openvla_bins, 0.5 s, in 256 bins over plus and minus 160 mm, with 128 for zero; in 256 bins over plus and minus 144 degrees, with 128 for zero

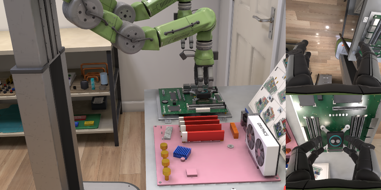R 234 -39 1318, 5 91 41, 0 -41 91, 57, tips 18 -36 146, 18 37 146, -18 36 146, -18 -36 146. L 192 -247 1570, 4 91 40, 6 40 -91, 126, tips 18 74 147, 18 -74 147, -18 -74 147, -18 74 147. Base. Camera 588, -4 -91 -41

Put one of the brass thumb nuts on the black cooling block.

102 158 53 129 134 130 70 128 134 128 128 122 128 128 123 128 128 133 128 128 128 128 128 128 128 255 128 128 128 128 128 128 128 128 128 128 128 128 128 128 128
